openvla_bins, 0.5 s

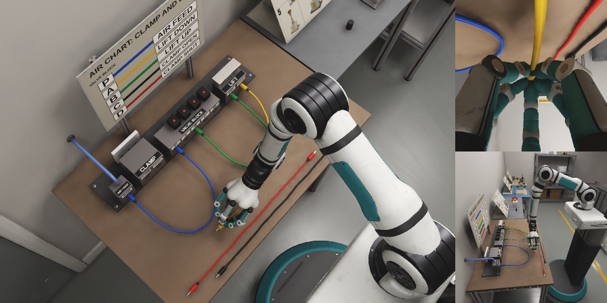R -7 203 1373, -47 77 43, 8 52 -85, 8, tips 0 -15 146, 15 -2 146, 7 9 144, -7 9 144, -10 -4 144. Base. Camera 2264, 0 -38 -93

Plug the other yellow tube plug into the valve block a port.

118 87 131 127 152 190 0 128 127 129 129 127 129 129 129 129 128 128 128 127 128 129 128 128 128
